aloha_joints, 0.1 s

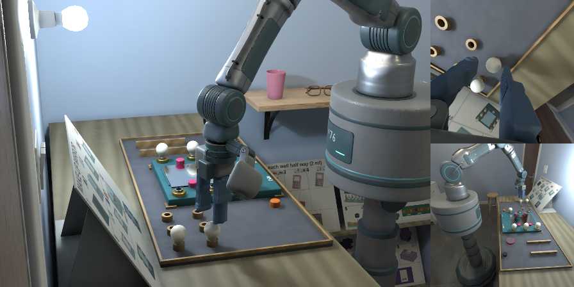R joints -28 59 81 -1 39 9, 601 299 86, 1 0 -100, -33 94 -1, 46. Torso joints 356. Base. Camera 948 1399 663, -28 -90 -34, -96 29 1
[-0.485, 1.026, 1.418, -0.012, 0.687, 0.157, 0.52, 0.356, 0.000, 0.000, 0.000]

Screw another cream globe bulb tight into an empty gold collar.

[-0.484, 1.031, 1.416, -0.012, 0.686, 0.156, 0.52, 0.356, 0.000, 0.000, 0.000]
